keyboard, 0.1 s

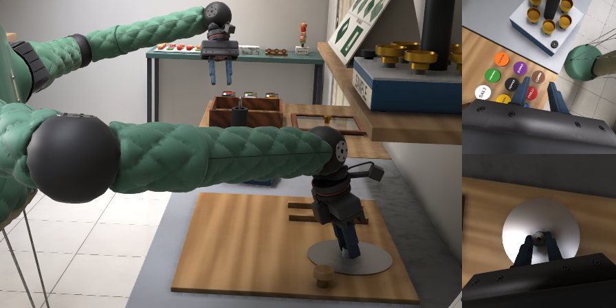R 240 516 1200, 32 94 12, 33 1 -94, 26. L -18 349 2045, 9 88 -47, -98 -1 -19, 37. Base. Camera 547, 1 27 96, 100 -3 0

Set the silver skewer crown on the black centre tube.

R> a1 r11 w2 x10
